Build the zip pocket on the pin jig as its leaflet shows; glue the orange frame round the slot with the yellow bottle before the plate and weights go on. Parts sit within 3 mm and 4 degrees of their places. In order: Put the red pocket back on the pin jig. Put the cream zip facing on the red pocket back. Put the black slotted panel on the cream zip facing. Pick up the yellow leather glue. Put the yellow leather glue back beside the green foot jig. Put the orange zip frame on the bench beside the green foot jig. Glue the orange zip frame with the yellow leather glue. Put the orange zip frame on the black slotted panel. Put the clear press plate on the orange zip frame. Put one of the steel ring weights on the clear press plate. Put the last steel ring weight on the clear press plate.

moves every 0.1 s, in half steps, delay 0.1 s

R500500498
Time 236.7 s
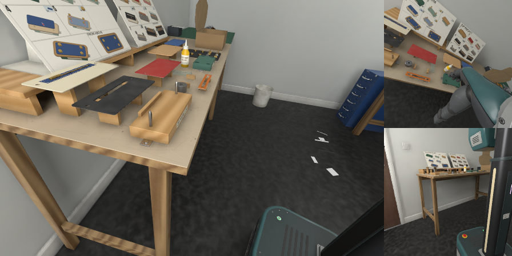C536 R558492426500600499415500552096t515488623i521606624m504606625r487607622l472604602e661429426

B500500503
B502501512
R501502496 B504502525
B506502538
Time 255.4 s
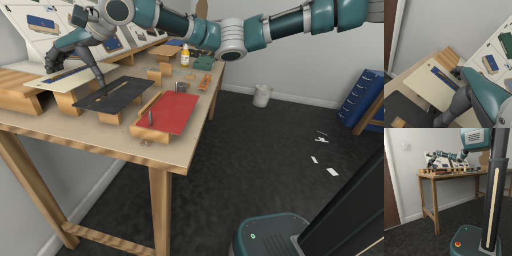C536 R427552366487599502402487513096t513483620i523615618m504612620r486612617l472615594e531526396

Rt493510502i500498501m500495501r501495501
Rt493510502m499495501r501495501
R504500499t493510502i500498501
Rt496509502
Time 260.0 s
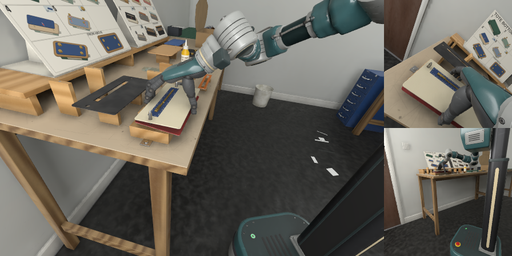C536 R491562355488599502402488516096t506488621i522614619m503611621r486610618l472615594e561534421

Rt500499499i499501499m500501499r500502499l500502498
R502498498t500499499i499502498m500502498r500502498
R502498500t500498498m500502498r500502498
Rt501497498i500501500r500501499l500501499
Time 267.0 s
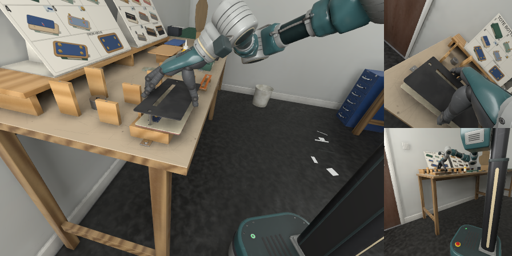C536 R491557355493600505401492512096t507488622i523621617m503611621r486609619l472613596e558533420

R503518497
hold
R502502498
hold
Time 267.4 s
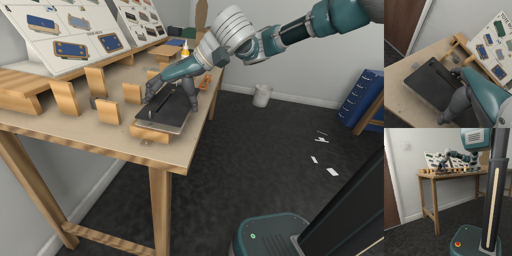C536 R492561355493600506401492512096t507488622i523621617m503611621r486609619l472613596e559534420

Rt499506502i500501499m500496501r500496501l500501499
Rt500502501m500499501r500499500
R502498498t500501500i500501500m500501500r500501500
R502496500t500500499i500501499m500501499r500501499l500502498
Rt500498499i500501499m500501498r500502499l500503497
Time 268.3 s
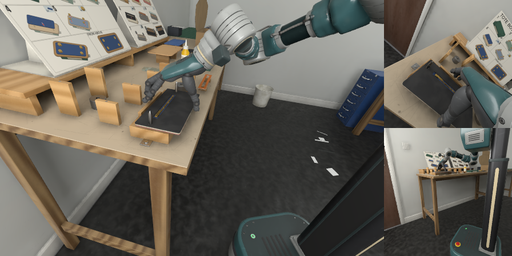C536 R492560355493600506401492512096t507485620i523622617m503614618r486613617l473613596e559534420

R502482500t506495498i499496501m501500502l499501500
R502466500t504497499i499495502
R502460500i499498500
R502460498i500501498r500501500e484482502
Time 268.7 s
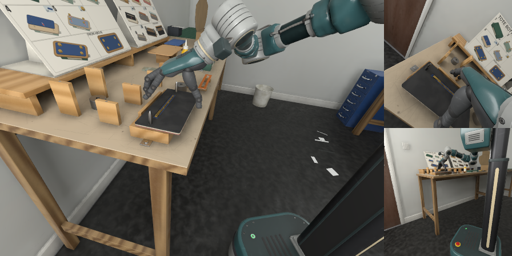C536 R492556355493600505401492512096t514479618i521616620m504616619r487616616l472613596e558533420

R502474498t501500500i500502498e488486503
Ri500503497
Ri500503497
Ri500504497
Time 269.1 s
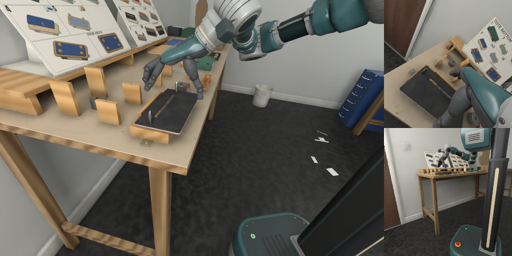C536 R492551355493600505401492512096t515478618i521613621m504616619r487617616l472614595e555530420

R502500502t500503502i500496502m500498502r500496502l500498502
R505488511t500508505i500485504m500492505r500491505l500492506
R508476527498500500500t500511506i500482504m500488506r500487505l501490507
R516466562493504504500t500513505i500488502m500487504r500488503l501491506
R524464591487508505500t500514502i500493500m500488501r500490501l501491505
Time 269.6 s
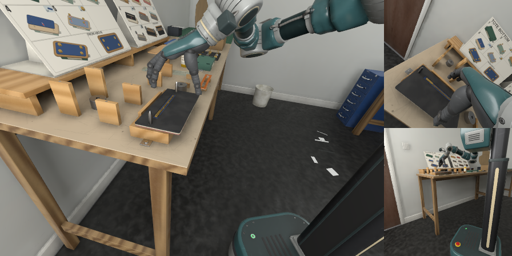C536 R492548359493600504401492512096t515487623i521597625m504607625r487606621l472605601e557528422

R525470585487508505500t500510501i500491500m500488500r500489501l500493504
R517480560489506505500t500506500i501489500m500488500r500487500l500494503
R512486546491504504500t500508500i501495500m500488500r500487500l500496502
R512488544491504504500t500512500i500496500m500490500r500495500l500493503e549302526
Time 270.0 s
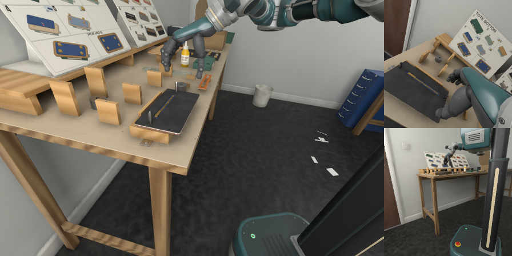C536 R496542374489599496402490518075t515499624i521586625m504592625r487591621l472597606e573508438

R513488542491504504500t500505500m500501500r500495500l500489503e544302505
R514486552489504505500m500498500l500499500e557334489
R520482582483508508500t500503500i500499500m500498500l500499500
R527478611477512509500t500505500i500498500m500497500l500498500
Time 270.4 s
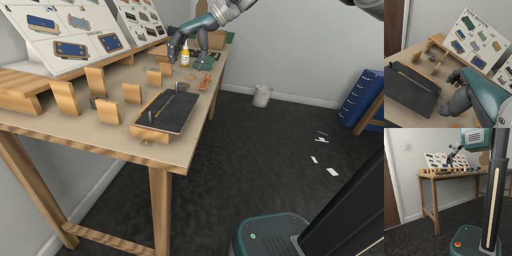C536 R498539384486598489403488521064t515506625i521584625m504587625r487585621l472590608e583471441

R533474628474512510500t500501500i500499500
R534476634474512510500t500501500m500499500
R535482638474514510500i500501500
R535486638472514510500t500501500
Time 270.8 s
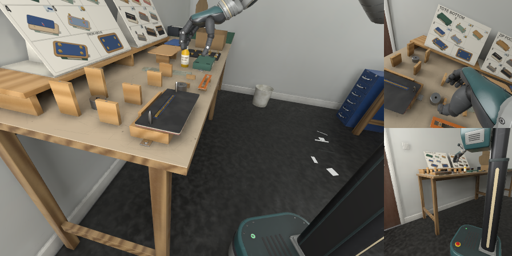C536 R504533411477593473407486533059t515509625i521583625m504584625r487584621l472586609e604450434

R533488638472514510500
R530488637474514510500
R528492637474514510500
R528496637472514510500e472518514
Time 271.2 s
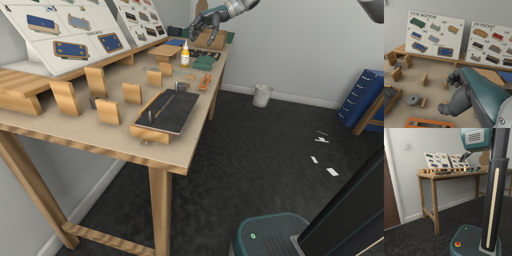C536 R510530440466584458412487545059t515510625i521583625m504584625r487584621l472586609e607441429

R526500638472514512500
R522504636474514512500
R518510637474514510500
R514518636474514510500
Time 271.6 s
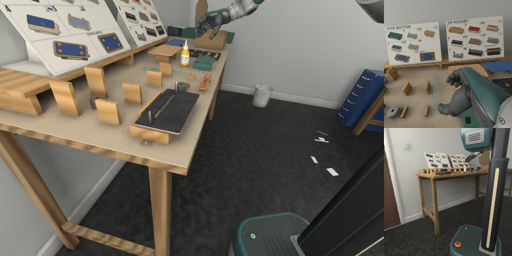C536 R515529469455571446418490556059t515510625i521583625m504584625r487584621l472586609e601448433

R506528620475512510500
R497536599479512509500
R487546581481512508500
R472566551482512510500
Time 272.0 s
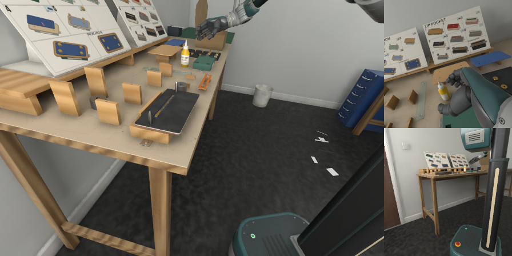C536 R515534492446558439423496564059t515510625i521583625m504584625r487584621l472586609e591469441

R458584522482512510500
R458574497483510508500
R472550486489506505500
R487522489497504503500
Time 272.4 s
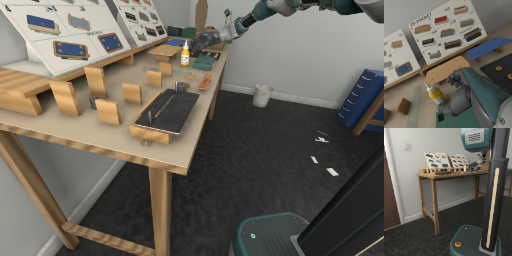C536 R508549497439547436428500569059t515510625i521583625m504584625r487584621l472586609e582493443

hold
hold
hold
hold
R489506486
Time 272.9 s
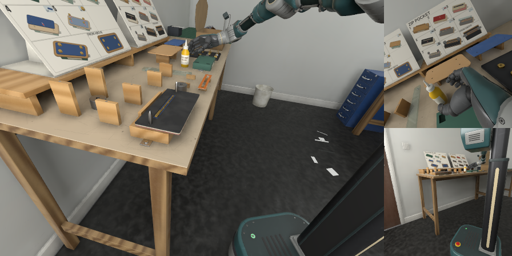C536 R507550496438546436428500570059t515510625i521583625m504584625r487584621l472586609e581495442

R474512475
R462520466498500500500
R457524462
R463524463
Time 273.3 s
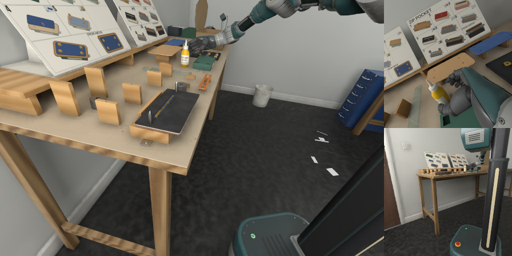C536 R502552492438545436429500570059t515510625i521583625m504584625r487584621l472586609e581494442

R473518471
R486510483
hold
hold
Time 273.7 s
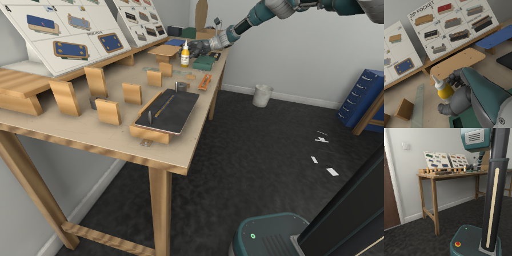C536 R496556487438545436429501570059t515510625i521583625m504584625r487584621l472586609e580495442

hold
Rt500505500i500495500m500495500r500495500l500495500
hold
Ri500495500m500495500r500495500l500495500
Rt500504500i500495500m500495500r500495500l500495500
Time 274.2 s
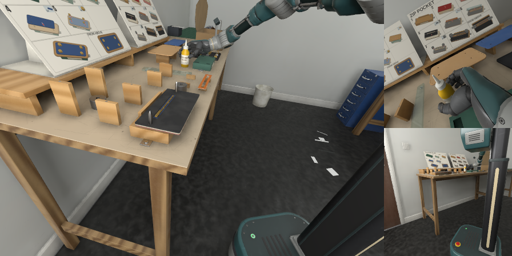C536 R496556487438545436429501570052t515513625i521580625m504580625r487581621l472582609e580495442

Rt500504500i500495500m500495500r500495500l500495500
Rt500504500i500495500m500495500r500495500l500495500
Rt500504500i500495500m500495500r500495500l500495500
Rt500504500i500495500m500495500r500495500l500495500
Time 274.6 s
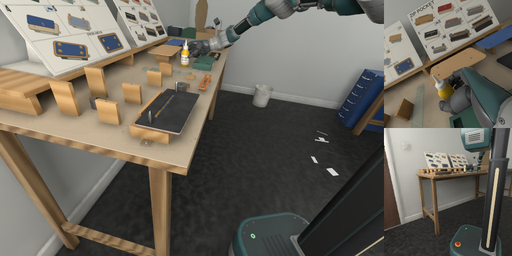C536 R496556487438545436429501570042t515517625i521574625m504574625r487575621l472576609e580495442

Rt500505500i500495500m500495500r500495500l500495500
Rt499500500i500495500m499500500r500495500l500495500
Rt500503499i500499499m500499499r500494500l500495500
Rt500509498i500497499m500498499
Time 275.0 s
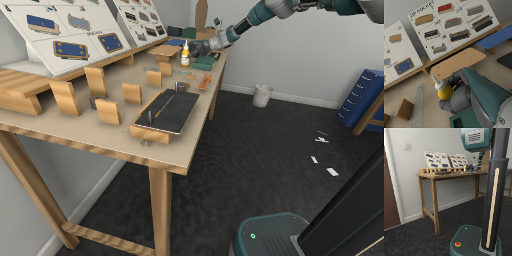C536 R496556487438545436429501570036t515519625i521569626m504571626r487569621l472570609e580495442

Rt501516497i500495499m500496499r500499500
Rt501517497i500493499m500496499r501498499
Rm500495499
Rt500514497i500492498
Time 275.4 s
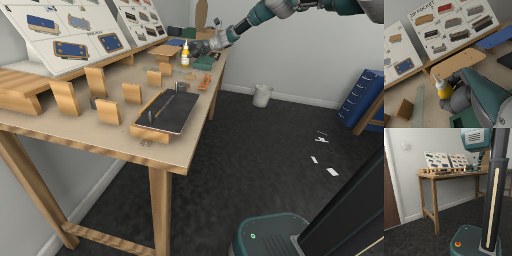C536 R496556487438545436429501570034t516521624i521570625m504571625r487568622l472567609e580495442

hold
Rt499514497
hold
R502490498
R502472498500500502500
R498450484503500503500
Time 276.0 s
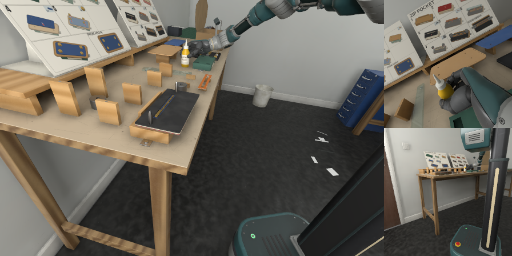C536 R496556486438545436429501570033t516521624i521569625m504570625r488567621l472567609e580494442

R494430456503502505500
R489428425507506511500
R488440398513510520500
R486458380518510525500
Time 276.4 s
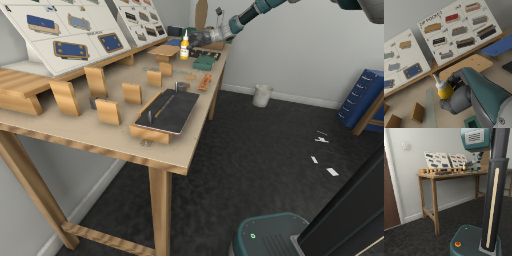C536 R494543479434544439430496571033t516521624i521569625m504570625r488567621l472567609e588479443

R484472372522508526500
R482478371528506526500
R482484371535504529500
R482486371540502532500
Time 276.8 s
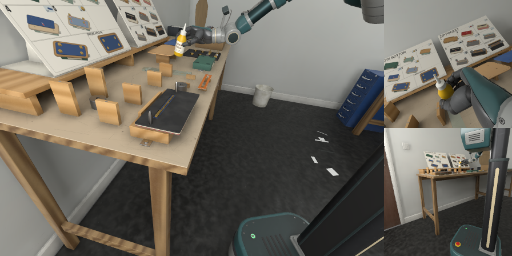C536 R490536454423540450438473574033t516521624i521569625m504570625r488567621l472567609e600474443

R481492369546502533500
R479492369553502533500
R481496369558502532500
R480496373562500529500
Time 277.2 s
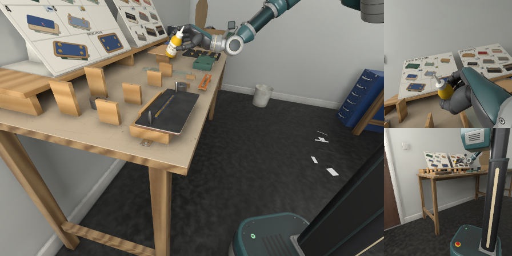C536 R486534429413535464450438561033t516521624i521569625m504570625r488567621l472567609e596479444

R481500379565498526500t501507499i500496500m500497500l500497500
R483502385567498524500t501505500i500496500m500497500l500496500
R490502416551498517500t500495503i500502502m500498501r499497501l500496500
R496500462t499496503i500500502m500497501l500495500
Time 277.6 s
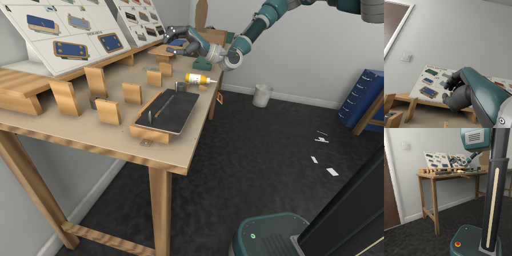C536 R482534404407531480464410525010t516537622i521560624m504564624r488565621l472564609e584489443

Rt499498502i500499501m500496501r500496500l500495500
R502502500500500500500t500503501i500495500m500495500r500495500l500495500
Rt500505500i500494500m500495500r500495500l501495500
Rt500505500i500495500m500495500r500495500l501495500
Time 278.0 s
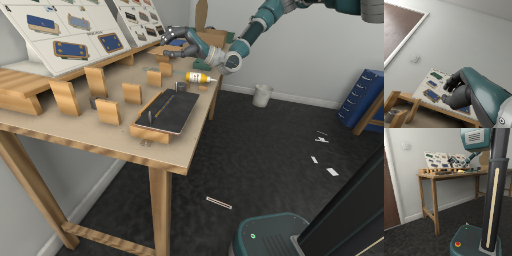C536 R481533400406530483467407516010t515534624i521559625m504560626r488561621l472558609e582491443

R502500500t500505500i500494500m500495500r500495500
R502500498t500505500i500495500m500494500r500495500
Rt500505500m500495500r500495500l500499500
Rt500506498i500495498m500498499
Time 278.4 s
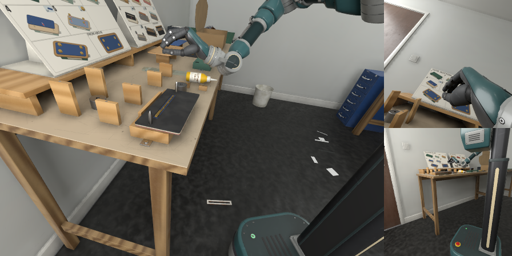C536 R481534400406530483467407516000t515540625i521553626m504554626r487554622l473553609e582491443

R502502500500496500500t500504498i500497498m500501499r500499500l499501500
R502502502500486500500t500492500i500509501m500512501r500510501l498511502
R504502507504476499500t500475501i501525501m500526501r500527501l499524502
R509504512514462497500t500469500i500530500m500528500r500530500l500528500
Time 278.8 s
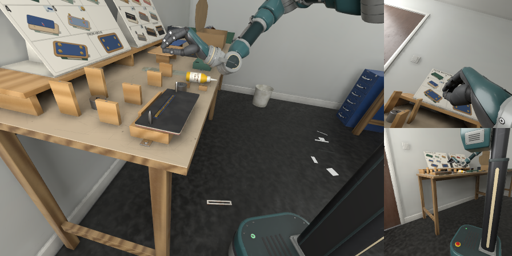C536 R481534400407530479467407515000t515541624i521553626m504554625r487553622l472556610e583490443

R514506515525454494500i499522499
R514506517537452492500i499512498m500511499r500510499l502511498
R514506517543454492500t500495500r500504499l501506499
R516506517546456494500i500502500m500502500
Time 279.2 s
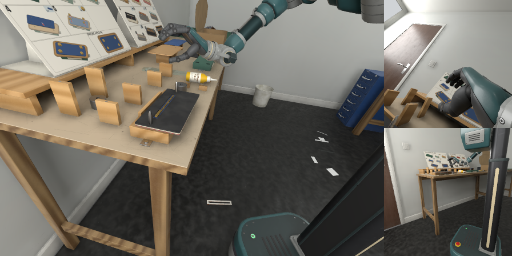C536 R484534402418538458463408489056t515511624i521582626m504582625r487583622l472583610e588486443

R516506517548456495500
R518506516548456495500
R520506516548456495500
R524508517549458497500
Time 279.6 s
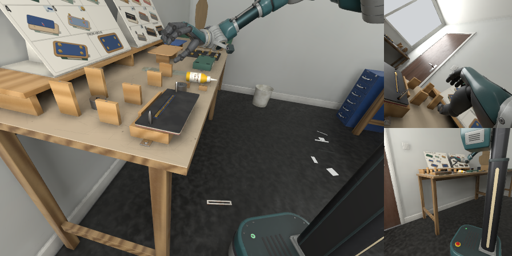C536 R487536405434557451470420448060t515509625i521584626m504584625r487585621l472587609e589482443

R527510521551460497500
R530510524551460499500
R534512525553460498500
R541516530553462498500
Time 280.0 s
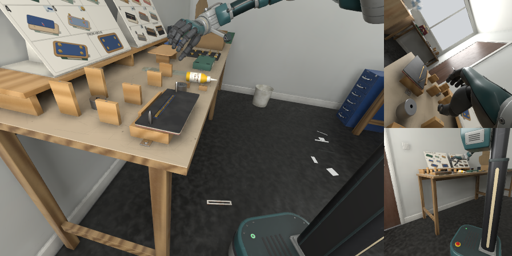C536 R493538410449575457488445417060t515509625i521584626m504584625r487585621l472587609e589480443

R553522537553468498500
R571528550555476498500
R583530559551490497500
R585532561538516496500
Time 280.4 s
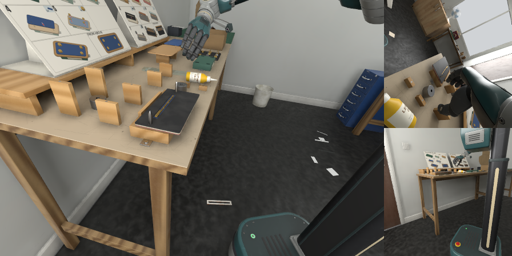C536 R504543419458588478509480402060t515509625i521584626m504584625r487585621l472587609e592475443

R573528551523532495500e562444484
R548520532511534495500
R524512515504526499500
R509506504
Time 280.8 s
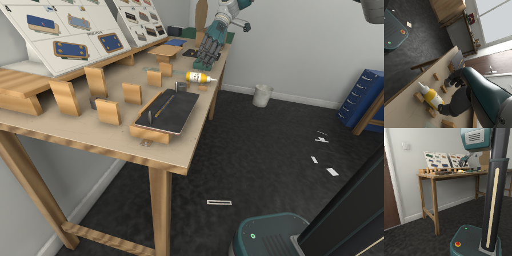C536 R518548430460591503492500400060t515509625i521584626m504584625r487585621l472587609e604463440

hold
hold
R500500498
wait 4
R500502498
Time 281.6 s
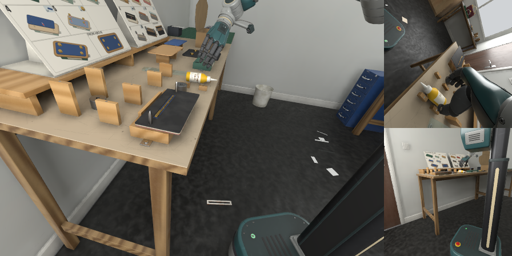C536 R519549431460591505487500401060t515509625i521584626m504584625r487585621l472587609e605462439

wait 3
R495514497
R491528498
R485546499
R482556502
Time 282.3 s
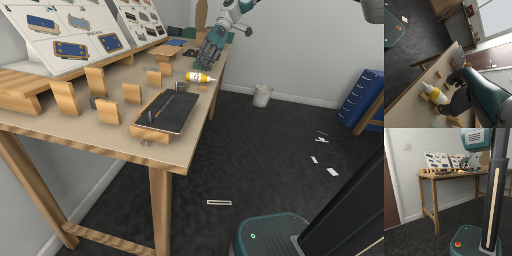C536 R518553431460591505487500401060t515509625i521584626m504584625r487585621l472587609e604464440

R482554500500502500500
R484542500
R488534501
R490528500
